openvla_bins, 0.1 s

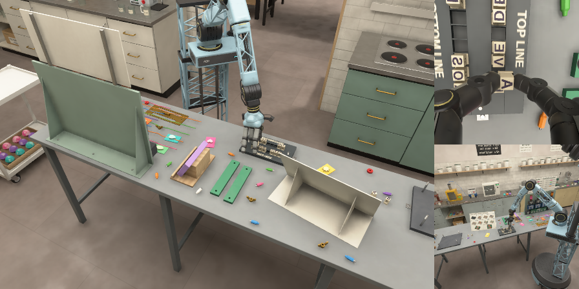R 207 -20 1694, 15 84 52, -48 52 -71, 12, tips 0 -19 176, 30 95 176, 0 16 178, -30 103 173. Base. Camera 1192, -1 -75 -66

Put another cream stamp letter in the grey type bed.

129 127 129 128 128 128 0 128 128 128 128 128 128 128 128 128 128 128 128 128 128 128
